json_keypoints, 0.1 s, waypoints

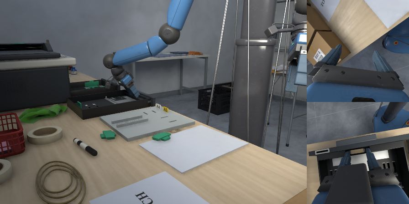R 102 -551 46, -52 24 -82, 41 91 1, 49. L 386 199 224, 37 -2 -93, -91 -21 -36, 94. Base. Camera 1111 216 349, -81 -52 -27, -54 84 -1
{"right": {"points": [164.3, -580.0, 144.2, 87.7, -582.8, 45.7, 115.6, -520.0, 46.2]}, "left": {"points": [341.5, 201.5, 335.1, 334.6, 187.2, 203.2, 438.1, 211.6, 244.4]}, "base": [0.0, 0.0, 0.000]}

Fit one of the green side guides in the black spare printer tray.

{"right": {"points": [164.2, -579.1, 164.6, 87.9, -582.9, 65.8, 115.4, -519.9, 66.1]}, "left": {"points": [342.1, 201.7, 335.3, 335.2, 187.4, 203.4, 438.6, 211.8, 244.6]}, "base": [-0.3, -0.5, 0.000]}
